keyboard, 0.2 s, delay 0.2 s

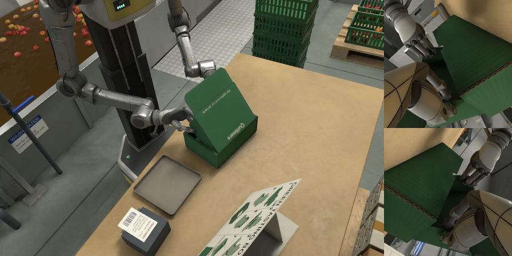R -75 874 763, 67 -3 -74, 74 -6 67, 0, tips 17 41 134, 24 54 135, 6 56 134, -11 56 130. L 74 875 916, 77 -4 -64, 64 6 76, 0, tips 17 -40 133, 23 -53 135, 6 -54 134, -12 -54 129. Base. Camera 1812, -7 75 66, 100 10 0

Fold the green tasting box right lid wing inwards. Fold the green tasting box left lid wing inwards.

R> a1 thumb -1 -6 4 index 0 3 2 middle 0 1 1 L> thumb -1 0 0 middle 1 -2 2
